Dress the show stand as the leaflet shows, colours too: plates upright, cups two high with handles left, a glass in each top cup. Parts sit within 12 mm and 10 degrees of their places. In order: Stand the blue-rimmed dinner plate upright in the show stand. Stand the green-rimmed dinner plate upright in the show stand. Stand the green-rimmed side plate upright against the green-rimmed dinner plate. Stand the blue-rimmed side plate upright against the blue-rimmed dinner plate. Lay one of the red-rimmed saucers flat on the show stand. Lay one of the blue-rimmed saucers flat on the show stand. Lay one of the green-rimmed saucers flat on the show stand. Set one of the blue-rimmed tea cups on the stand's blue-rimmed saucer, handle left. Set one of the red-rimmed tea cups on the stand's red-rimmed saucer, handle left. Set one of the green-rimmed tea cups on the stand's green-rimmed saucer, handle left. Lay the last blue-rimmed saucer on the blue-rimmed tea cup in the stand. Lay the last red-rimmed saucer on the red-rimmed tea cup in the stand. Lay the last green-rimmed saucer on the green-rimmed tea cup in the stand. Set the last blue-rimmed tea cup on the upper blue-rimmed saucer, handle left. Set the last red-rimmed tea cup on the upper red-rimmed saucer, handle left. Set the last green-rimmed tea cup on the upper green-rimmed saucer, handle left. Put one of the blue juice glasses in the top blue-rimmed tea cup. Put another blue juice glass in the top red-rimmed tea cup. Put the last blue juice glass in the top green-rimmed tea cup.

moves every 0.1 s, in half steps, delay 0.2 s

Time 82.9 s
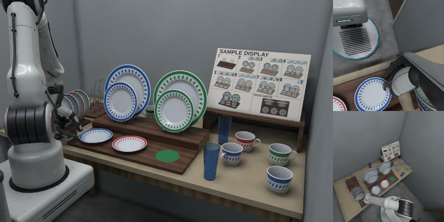C521 R399637545564575517427566483014t521549676i534584678m509585678r486557594l470555584e400498469

R487466509513524507500
R487474515515528510500
R487478515517530510500
R486478517519532510500
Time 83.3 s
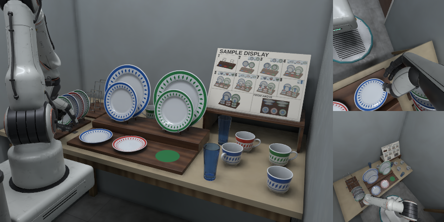C521 R395629546562577514423563498018t521547676i534586678m509586678r486557594l470555584e401496462

R484478519521532510500
R484478521519532512500
R484478521519532512500
R484476521519530512500
